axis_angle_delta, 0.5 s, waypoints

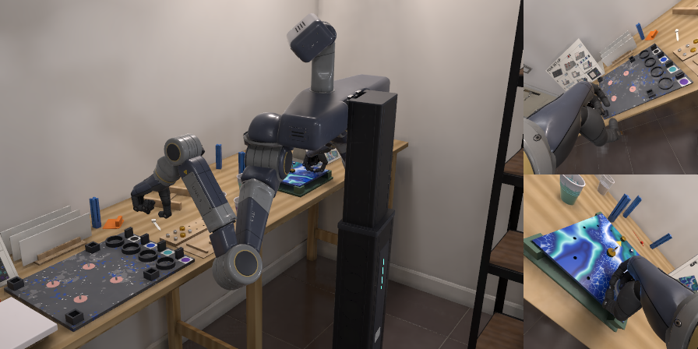R 332 -662 42, 0 0 -100, 100 6 0, 2, tips 18 34 106, 18 57 108, 7 45 63, -10 43 56, -22 42 50. L 322 379 274, 0 0 -100, -100 0 0, 15, tips 17 -26 107, 17 -68 108, 6 -44 74, -10 -40 66, -21 -39 60. Base. Camera -589 1463 934, 45 -82 -36, -88 -48 0

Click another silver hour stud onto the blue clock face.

right position: 0.0 0.1 -0.6; gripper: 0.0; thumb: 0.0 0.5 -0.3; index: 0.1 -0.7 -0.4; middle: 0.0 -0.1 0.1; ring: 0.0 0.0 0.0; little: 0.0 0.0 0.0
left position: 0.0 0.0 0.0; gripper: 1.5; thumb: 0.0 0.0 0.0; middle: 0.0 0.0 -0.1; ring: 0.0 0.0 0.0; little: 0.0 0.0 0.0
base: 0.0 0.0 0.0
